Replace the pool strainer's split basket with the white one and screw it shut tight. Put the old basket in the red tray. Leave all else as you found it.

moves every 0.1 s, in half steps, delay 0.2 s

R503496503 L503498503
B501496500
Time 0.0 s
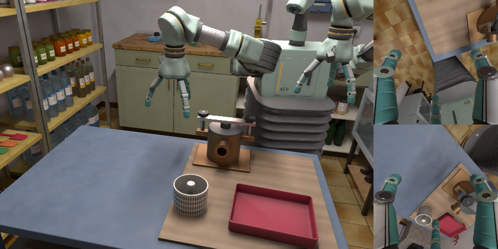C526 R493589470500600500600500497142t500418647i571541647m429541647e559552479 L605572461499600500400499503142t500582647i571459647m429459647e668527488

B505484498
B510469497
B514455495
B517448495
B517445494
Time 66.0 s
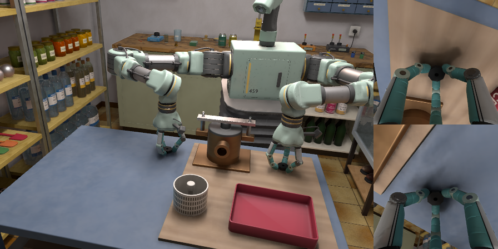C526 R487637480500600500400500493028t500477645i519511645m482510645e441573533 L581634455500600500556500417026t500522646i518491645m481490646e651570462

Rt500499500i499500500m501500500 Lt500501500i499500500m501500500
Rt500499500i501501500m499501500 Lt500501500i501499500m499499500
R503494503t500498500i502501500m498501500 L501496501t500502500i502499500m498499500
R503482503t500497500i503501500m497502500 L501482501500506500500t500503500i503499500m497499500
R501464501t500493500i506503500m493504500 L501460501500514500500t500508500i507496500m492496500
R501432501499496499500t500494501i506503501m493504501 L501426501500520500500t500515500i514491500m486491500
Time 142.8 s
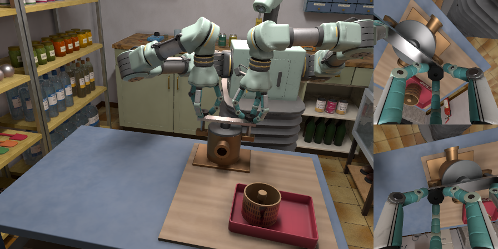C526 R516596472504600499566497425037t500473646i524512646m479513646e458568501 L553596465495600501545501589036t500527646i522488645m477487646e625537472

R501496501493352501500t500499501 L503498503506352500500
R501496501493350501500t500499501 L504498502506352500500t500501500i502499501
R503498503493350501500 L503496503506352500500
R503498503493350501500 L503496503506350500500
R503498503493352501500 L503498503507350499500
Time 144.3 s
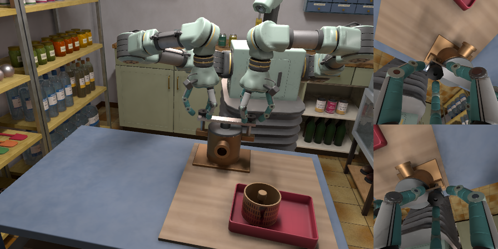C526 R516596472505600500444503583050t500467647i529516646m472517646e456555508 L552596465495600500444498417049t500533647i529484647m472484647e625540471

R503498503493350501500 L501498501506350500500
R504498502493350501500 L501498501506350500500
R503496503493350501500 L503498503506350500500
R503496503493350501500 L503498503507350499500
R501496501493350501500 L503498503507350499500
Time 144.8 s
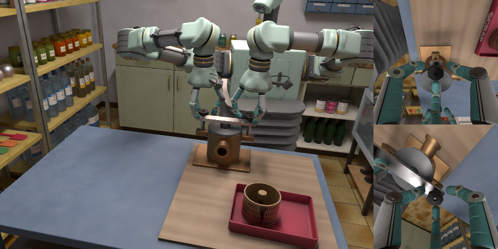C526 R516596472504600499400504497050t500467647i529516646m472517646e456552509 L552596465495600501540502408049t500533647i529484647m472484647e625543469

R501498501493350501500 L503498503507350499500
R501498501493350501500 L503498503506350500500
R503498503493352501500 L503496503504352499500e495522491
R503496503494376503500 L503496503504376499500
R503496503496418501500 L503498503504418499500
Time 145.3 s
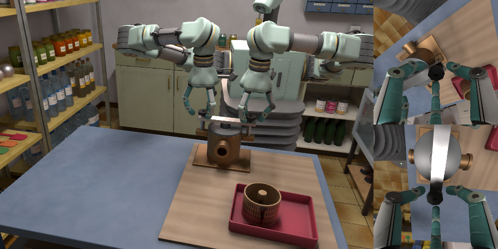C526 R516596472505600499450502413050t500467647i529516646m472517646e456550510 L553596465496600501599505486049t500533647i529484647m472484647e625545468

hold
hold
hold
hold
R504496502500504500500t500504500i497499501m502498501 L501498501499504501500t500496500i496502500m504502500
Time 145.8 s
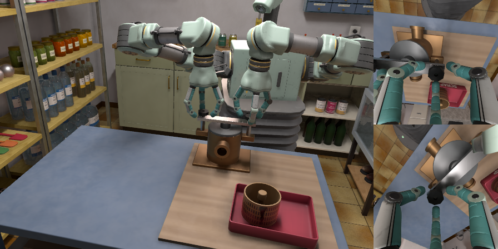C526 R516596472505600499504499400050t500467647i529516646m472517646e456549511 L553596465496600501591503541049t500533647i529484647m472484647e624548467

R504496502500510500500t500512500i490495500m509494500 L503498500499510501500t500488500i489506500m510506500
R504496502501514501500t500512500i490494500m510494500 L503498500499514501500t500488500i489506500m511506500
R504498502501518501500t500512500i489494500m511494500 L504496502499518501500t500488500i489506500m510506500
R503498500503528500500t500503499i497498499m503498499 L501496501497528500500t500494497i492505496m508505496
R503498500501544499500t500514492i484491490m515491490 L501498501497544500500t500483490i478513485m522513485
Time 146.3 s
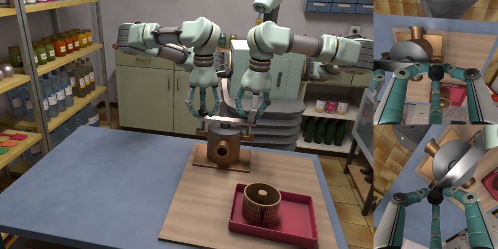C526 R516596472504600499499499400031t500477647i520512647m480512647e456548511 L553596465495600501593504536030t500523647i520488648m480488647e625548467

R503498500504578499500t500525485i472483479m528483479 L501498501497578500500t500473483i467520473m533519473
R501498501504608499500t500531481i467480473m533481474 L503496500496608501500t500472483i467519473m534519473
R501496501504632499500i468481475m531481476 L503494500494632503500t500472483i467517474
R503494500504642499500t500530482 L503494500493642501500i466517474m533520473
R503494500506648500500 L501494501493646501500
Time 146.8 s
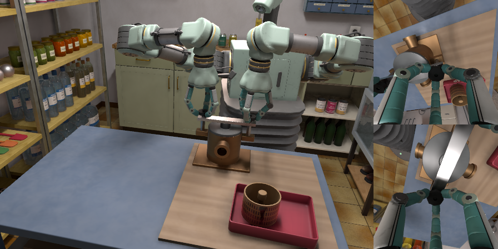C526 R516596472505600500456502410026t500478646i517511645m482511645e457550510 L553596465496600501600504493026t500522645i519491646m482489646e625546468

R503494500506648500500i469480476e502506493 L501494501493648501500
R503494500506648500500 L501494501493648501500
R503494500506648500500 L500494500493648501500
R503494500504648499500i470479476 L500494500493648501500
R503494500506648497500 L499494501494648503500
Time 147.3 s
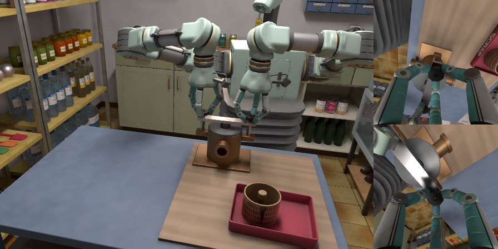C526 R516596472504600499401504487026t500479646i517511645m482511645e456552509 L553596465496600501549503413026t500521645i518491645m482489646e625543469

R503494500506648497500 L499494501494650503500
R504494499507648499500 L500494503494650503500
R504494499506648500500 L500494503493650504500
R504494499506648500500i471478476m531479475 L500494503493648504500i466516475m533521473
R504494499504648499500 L500494503493648504500
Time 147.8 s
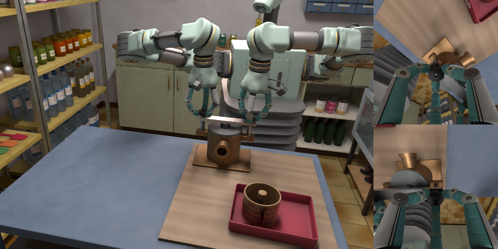C526 R516596472504600500436503577026t500479646i517512645m482511645e456554508 L553596465496600501453499412026t500521645i518491645m482489646e625540470

R503494500504648499500 L500494503493648501500e496498501
R501494499504648499500 L498494504493648501500
R501494499506648497500 L500494506494648503500
R501494499506648497500 L500494506494648503500
R501494499506648497500 L500494506494648503500
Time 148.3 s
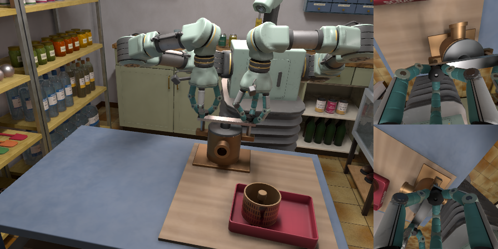C526 R516596472504600500530499595026t500479646i517512645m482512645e456558506 L553596464497600501400497492026t500521645i517490645m481490646e625539471

R501494499504648499500 L501494504494648503500
R501494499504648499500 L503494506494648503500
R501494499504648499500t500528483i470476476 L503494506494648503500
R503494500506648497500 L503494506494648503500
R503494500506648497500 L504494504494648503500
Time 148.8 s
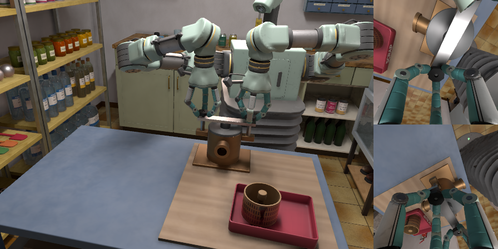C526 R516596472504600500596496526026t500479645i518512645m483512645e457562504 L552597464496600500440497580026t500521645i517490645m481490646e625538472

R503494500504648499500 L504494504496648501500
R503496500506648500500i469478475m529477476 L504494504496648501500
R503496500504640499500 L504494502496640501500
R501494501504604499500 L504494502496604501500
R501494501501560499500
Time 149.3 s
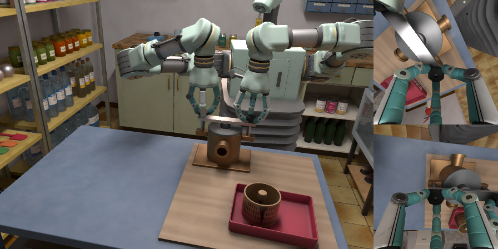C526 R516596472504600500574497433026t500479645i519510645m484512645e458566501 L552597465496600501535501594026t500521645i517490645m481490646e625537472

L504494502499524501500
hold
Rm528477476
hold
Rt500516493i482488490m515488490 Lt500485493i482510490m520512489
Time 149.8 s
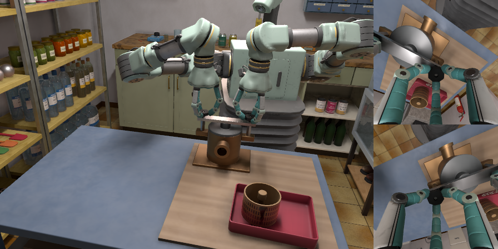C526 R516596472504600500546498411026t500478645i519510645m484511645e458569500 L552597465496600500566502575026t500521645i517490645m481490646e625536472

R503494503500496500500t500501500i499500500m501500500 L504494502500494500500t500501500i499500500m501500500
R503496503499486501500t500499500i501501500m499501500 L504494502501484501500t500501500i501499500m499500500
R501496501499472501500t500498500i502501500m498501500 L503496500501470501500t500502500i501499500m498499500
R501498501497442500500t500497499i503501499m498501499 L503496500503442500500t500503499i502499499m497499499
R503496503496408501500t500493500i507503500m493504500 L501498501503408500500t500508500i507496499m493496500
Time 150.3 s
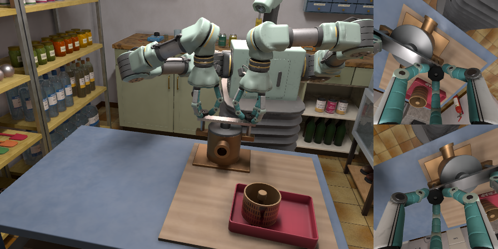C526 R516596472504600499549497413031t500476646i521512646m481513646e458569500 L552596465496600501563502578031t500524646i520488646m479488646e625536472

R503496503494376500500t500492500i507504500m492504501 L503498503504376499500i508495500e496512496
R503498503493360501500t500495501i505503501 L501498504506360500500t500505501
R503498503493354501500m496501501 L503498503506352500500i503498501
R503498503493352501500 L503498503506352500500t500501501
R503496503493350501500i500501500 L503498503506350500500
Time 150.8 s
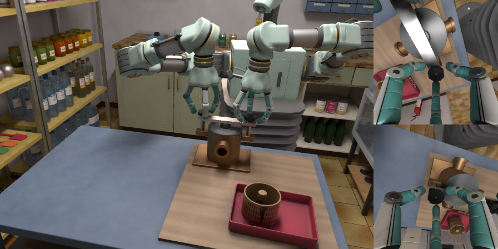C526 R516596472505600499596495473048t500468647i528516646m473517646e457564503 L552596465495600500489499599048t500532646i528484646m472484646e625538472

R503496503493350501500i500501500m499500500 L503498503506350500500
R503496503493350501500 L503496503506350500500
R503496503493352501500 L503496503507350499500
R501498501493352501500 L503496503506352500500
R501498501493352501500 L503498503506352500500
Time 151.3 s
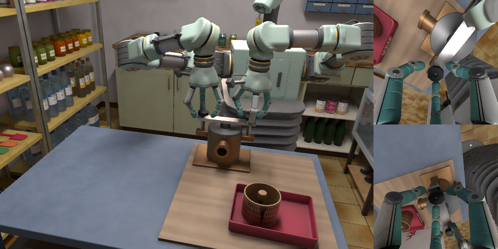C526 R516596472505600499580497560049t500468647i528516646m472516646e457561505 L553596465496600500415496552049t500532647i529483647m472484646e625538472

R501498501493350501500 L503498503506352500500
R503496503493350501500 L503498503506350500500
R503496503493350501500 L501498501507350499500
R503496503493350501500 L501498501506350500500e497516491
R503498503493350501500 L501498501506350500500
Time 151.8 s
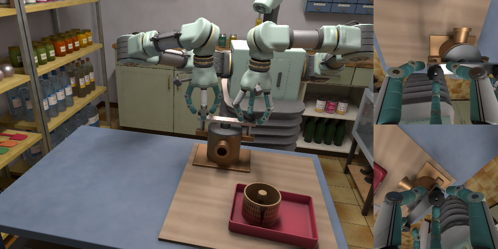C526 R516596472505600500492501600049t500468647i528516646m472516646e456557507 L553596465496600500410496456049t500532647i529483647m472484646e625539471

R503498503493350501500 L503498503506350500500
R503498503493352501500 L503498503507350499500
R503496503493352501500 L503498503507350499500
R501496501493352501500 L501496501506350500500
R501496501493350501500 L503496503506350500500
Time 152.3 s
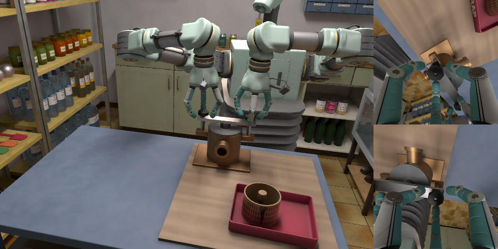C526 R516596472504600500411504546049t500468647i528516646m472516646e456553508 L553596465496600501491500400049t500532647i529483647m472484646e625541470

R503498503493350501500 L503498503506352500500
R504498502493350501500 L503498503506352500500
R504498502493350501500 L503498503507352499500
R503496500493350501500 L503498503507350499500
R501496501493350501500 L501498501507350499500e495524491
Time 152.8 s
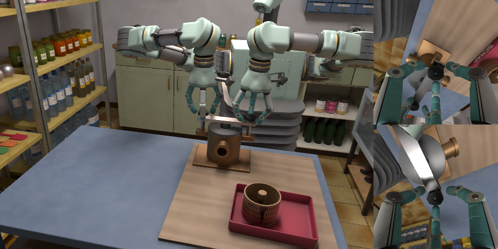C526 R516596472504600499420503440049t500468647i528516646m472516646e456550510 L553596465495600500585504447049t500532647i529483647m472484646e625544469

R501496501493350501500 L501498501506350500500
R503498503496376501500 L501498501506374500500
R503498503496418501500 L503498503503418500500
hold
hold
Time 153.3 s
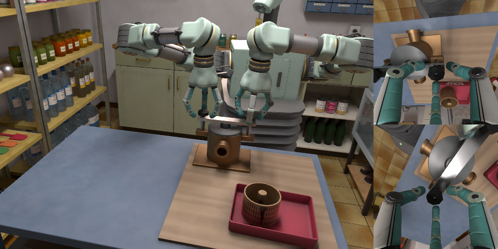C526 R516596472504600499493500400049t500468647i528516646m472516646e457549511 L552596465495600501595504531049t500532647i529483647m472484646e625547468

hold
hold
R503496503500504500500t500505500i497498500m503498500 L503498503500504500500t500495500i496502500m503501501
R503496503503510500500t500512500i490494500m510494500 L503496503500508500500t500487500i489506500m510505501
R503496503503514500500t500512500i490494500 L503496503500514500500t500487500m510506500
R501496501503518500500t500511500i490494500m510494500 L503496503500518500500i489506500m511506500
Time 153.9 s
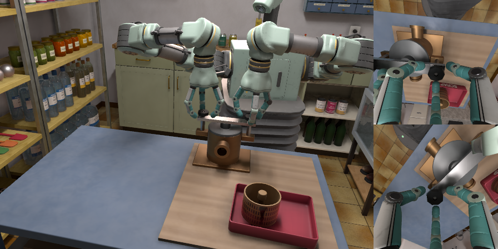C526 R516596472504600499504499400048t500469647i528516646m472516646e457548511 L553596465496600501592504540047t500531647i528484647m473484646e625547467

R501496501500528500500t500504498i497498498m503498498 L501498501499528501500t500500499i495503500m501501499
R500498500500544500500t500515492i483490490m516491491 L501498501499544501500t500491496i493505496m509505495
R501498501503578500500t500526484i470483478m528483479 L501500501496578501500t500479490i479513487m524514486
R503496500504610499500t500528483i468482476m529482478 L504498502494608500500t500474487i474516482m529516481
R503494500506634500500t500530482i466482474m531481476 L501496501493632501500i474516482m529516482
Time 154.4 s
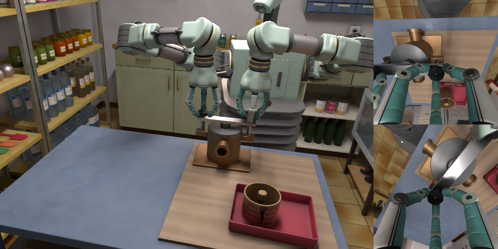C526 R516596472504600500489500401029t500477647i520511646m482511646e457549511 L553596465495600501596504526029t500523647i518489647m479489647e625547468

R503494500504644499500 L501496501493642501500m528517482
R501494501506646500500e500508494 L501496501494646503500t500473485i472519479m531519478
R501494501504648499500i467483476 L501496501493648501500t500470483i469520476m533521475
R501494501506648500500 L501496501493648501500t500467480i466522472m536522471
R503494500504648499500 L501496501493648501500
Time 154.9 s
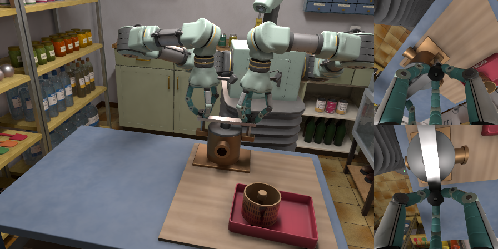C526 R516596472504600500419503441026t500479646i519510645m482511645e456551509 L553596465496600501585504447026t500521647i517489646m481488646e625544469

R503494500506648500500 L501496501494648503500
R503494500506648497500m531480476 L501496501494648503500
R503494500506648497500 L500496503494648503500
R503494500506648497500 L500496503493648501500
R503494500506648500500t500528483i467483476m532479475 L500496503493648501500
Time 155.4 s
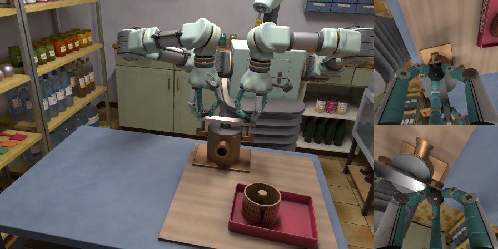C526 R516597472504600499407504537026t500479646i518510645m482511645e456553508 L553596465496600501501501400026t500521647i517489646m482488646e625541470

R501494501506648500500 L500496503494648503500
R503494500506648500500 L500496503494648503500i467523472m535523471e499502499
R504494502506646497500 L500496503494648503500
R504494502506646497500 L500496503494648503500
R504494502504646499500t500527484i468481476m533479473 L501496504494648503500
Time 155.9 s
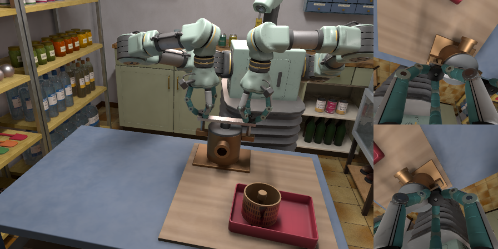C526 R516597472504600500491501600026t500480645i518511645m481511646e456557506 L553597465496600501411497454026t500521647i517489646m482488646e625539471

R504494502504648499500 L501496504494648503500
R506494500506648500500 L501496504494648503500
R504494499504648499500 L501496504494648503500
R504494499506648497500 L501496504494648503500m534524472
R504494499504648499500 L501496504494648503500
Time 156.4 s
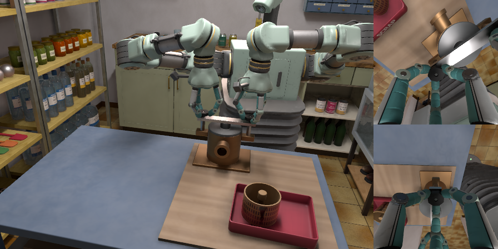C526 R516597472504600500572497569026t500480645i518511645m481512645e456560505 L553597464496600501409496541025t500521647i517489646m482489646e625538471

R504494499504648499500 L501496504494648503500
R503494497506648500500 L501496504494648503500
R503494497504648499500 L501496504496648501500
R503494497506648497500i466483476 L501496504494648500500
R501494499504640499500 L503496503494640500500
